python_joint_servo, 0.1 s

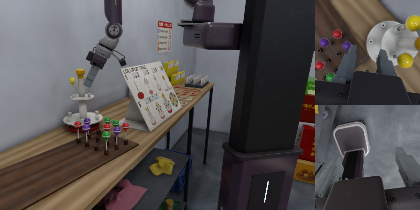R joints 13 27 8 134 0 11 -13, 330 -249 323, 0 0 -100, 0 -100 0, 94. L joints 68 43 27 110 23 -27 -3, 175 575 223, -1 46 -89, 100 -2 -2, 38. Torso joints 980. Base. Camera -768 512 401, 93 -22 -28, -22 -98 3
right.servo_j([0.223, 0.469, 0.139, 2.345, 0.002, 0.189, -0.225])
right.gripper.move(0.094)
left.servo_j([1.183, 0.748, 0.473, 1.915, 0.409, -0.475, -0.045])
left.gripper.move(0.038)
torso.move(0.980)
base.move(0.000, 0.000, 0.000)

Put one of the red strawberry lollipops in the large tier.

right.servo_j([0.222, 0.469, 0.139, 2.345, 0.001, 0.189, -0.223])
left.servo_j([1.194, 0.802, 0.465, 1.880, 0.538, -0.485, -0.035])
